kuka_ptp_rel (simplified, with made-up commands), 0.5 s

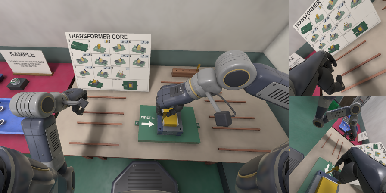R joints 59 88 -77 128 107 -63 -18, 301 -70 203, 2 4 -100, 7 100 4, 2, tips 15 34 124, 16 57 125, 7 45 63, -10 43 56, -22 41 51. L joints 69 19 -52 133 23 -105 1, 382 270 114, 0 1 -100, -100 0 0, 16, tips 17 -25 106, 17 -69 107, 6 -43 74, -10 -40 66, -21 -39 60. Torso joints 521. Base. Head 0 55. Camera 104 0 591, 57 0 -82, 0 -100 0

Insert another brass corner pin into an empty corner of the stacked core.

R: PTP_REL {A1 -0.07, A2 -2.49, A3 -6.03, A4 1.75, A5 -5.42, A6 3.05, A7 -0.47}
R: GRIP(0.0)
L: PTP_REL {A1 0.31, A2 -0.50, A3 -0.18, A4 -0.04, A5 -0.28, A6 0.27, A7 -0.45}
L: GRIP(16.4)
SET_torso({t1 1.4})
